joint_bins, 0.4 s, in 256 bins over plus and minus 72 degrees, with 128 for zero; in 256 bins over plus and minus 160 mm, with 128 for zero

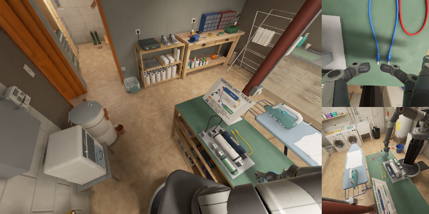R joints 63 56 7 107 -31 21 94, 330 -428 65, -2 -4 -100, -69 -72 4, 24, tips 0 -25 158, 30 124 157, 0 23 160, -30 124 157. Torso joints 932. Base. Camera 12 180 998, 61 21 -76, 33 -95 0

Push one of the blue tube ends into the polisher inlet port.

134 135 133 118 121 142 118 41 128 128 128 128 128 128 128 128 128 128 128 128 128 128 128 128
